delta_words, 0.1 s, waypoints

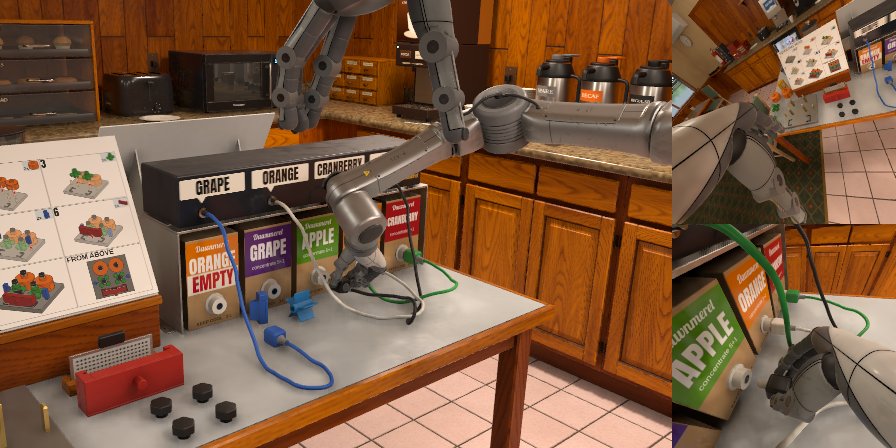R 25 524 1361, -50 80 34, 75 21 62, 23, tips 15 29 134, 26 68 135, 8 69 135, -11 46 60. L 34 72 532, 0 100 0, 93 0 -38, 104, tips 9 10 133, 25 -112 135, 7 -113 135, -11 -113 131. Base. Camera 580, 1 28 96, 100 -2 0

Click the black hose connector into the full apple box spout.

R right 0 tipright 1 close 14t505542482i496476492m498477490r500499501 L right 0 tipaway 0 B500500500
